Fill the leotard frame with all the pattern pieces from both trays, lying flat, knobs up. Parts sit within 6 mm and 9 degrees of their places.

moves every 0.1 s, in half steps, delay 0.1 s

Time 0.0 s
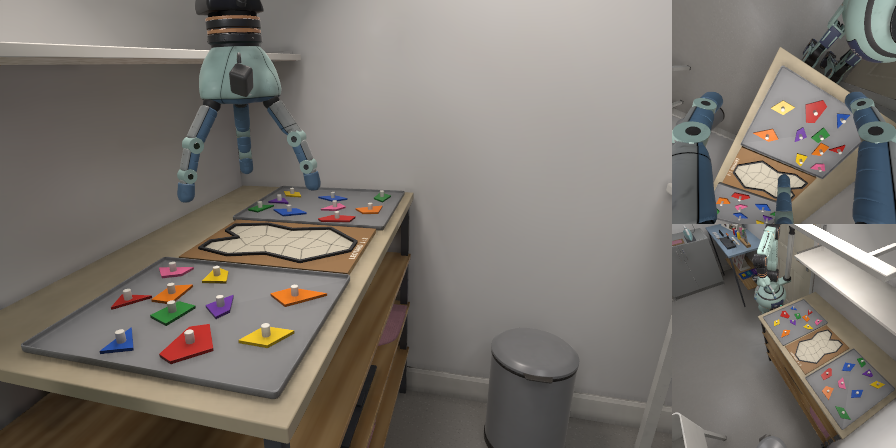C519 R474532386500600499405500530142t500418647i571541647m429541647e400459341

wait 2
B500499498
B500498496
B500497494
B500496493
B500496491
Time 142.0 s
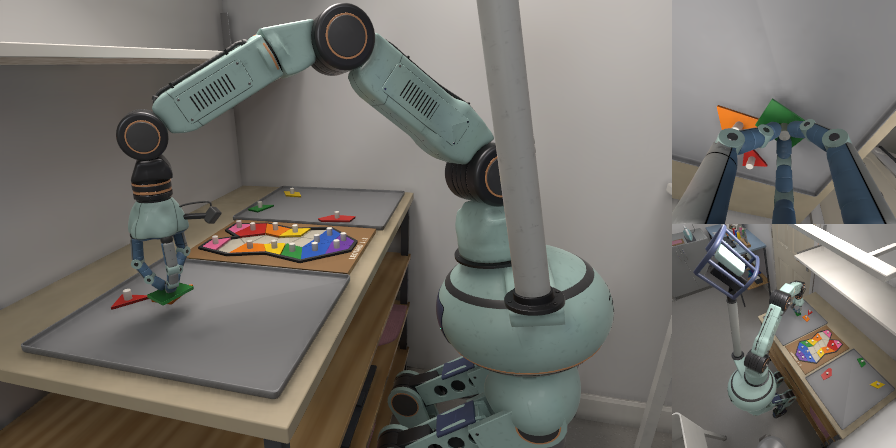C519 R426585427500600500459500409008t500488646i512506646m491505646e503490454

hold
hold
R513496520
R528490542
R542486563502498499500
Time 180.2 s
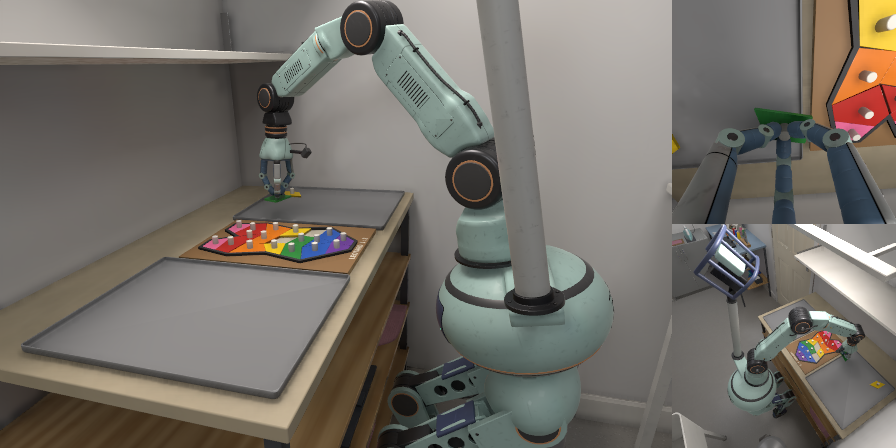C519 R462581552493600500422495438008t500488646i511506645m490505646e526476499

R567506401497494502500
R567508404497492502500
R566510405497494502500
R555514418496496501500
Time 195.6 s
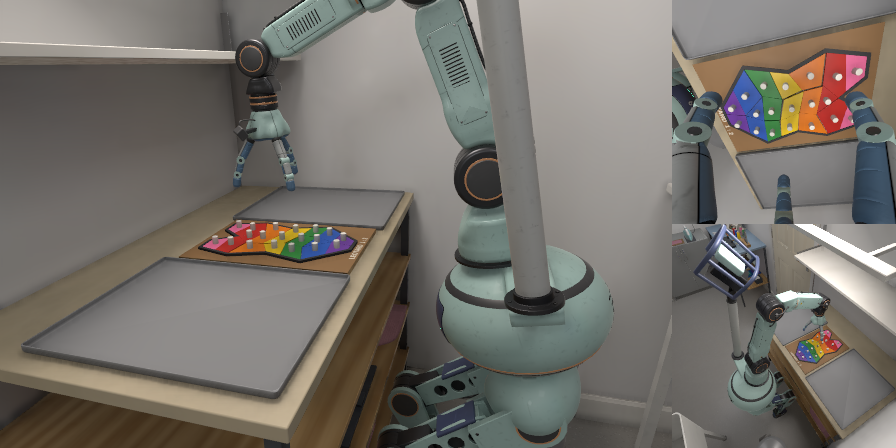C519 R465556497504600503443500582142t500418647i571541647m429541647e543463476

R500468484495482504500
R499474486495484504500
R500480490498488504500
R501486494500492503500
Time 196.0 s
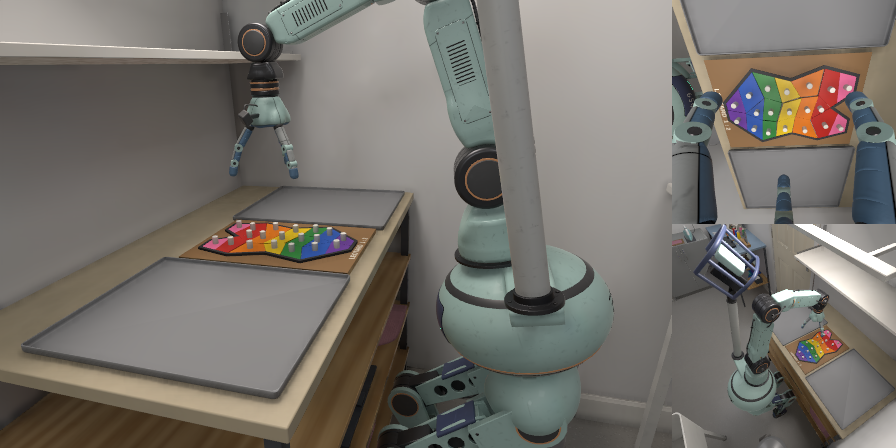C519 R465550494500600500434500575142t500418647i571541647m429541647e547462475

R500494497
R499498498500498500500
hold
hold
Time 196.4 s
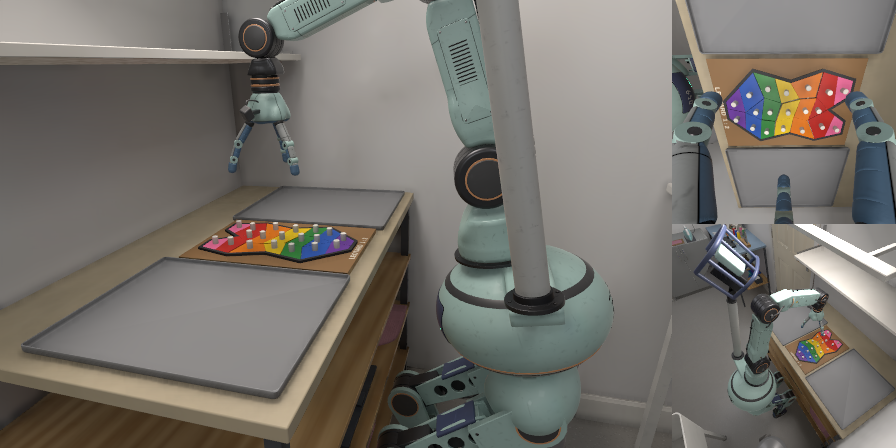C519 R465549494500600500432500573142t500418647i571541647m429541647e547461475

hold
hold
hold
hold
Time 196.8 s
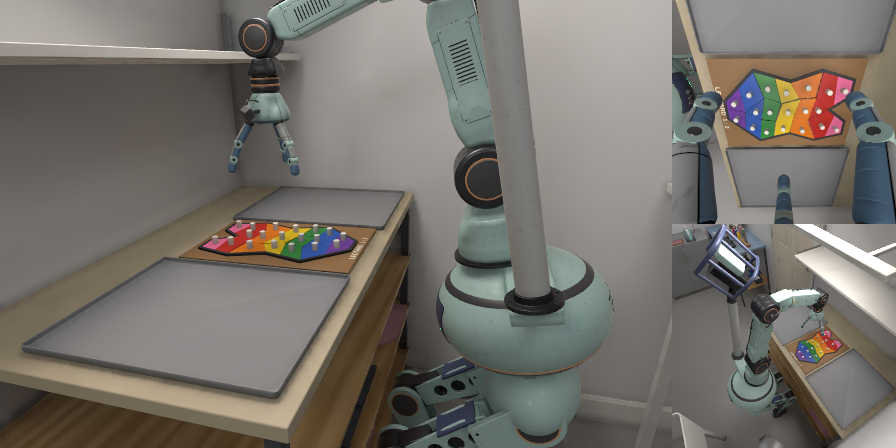C519 R465549494500600500432500573142t500418647i571541647m429541647e547461475

hold
hold
hold
hold
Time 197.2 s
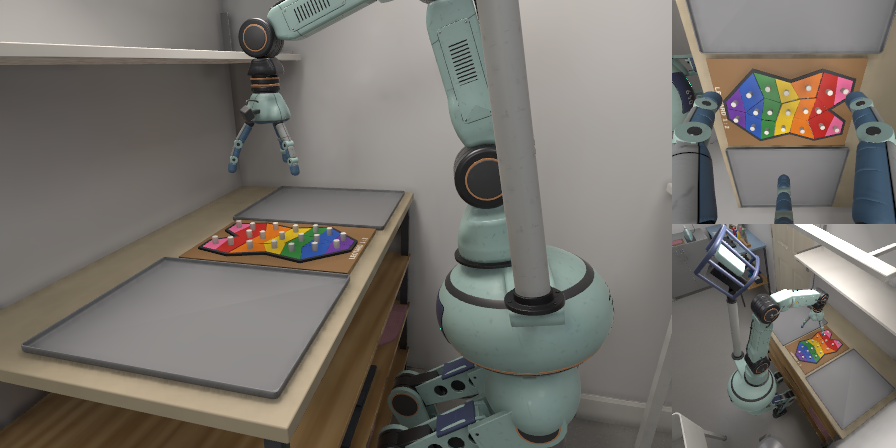C519 R465549494500600500432500574142t500418647i571541647m429541647e547461475

done
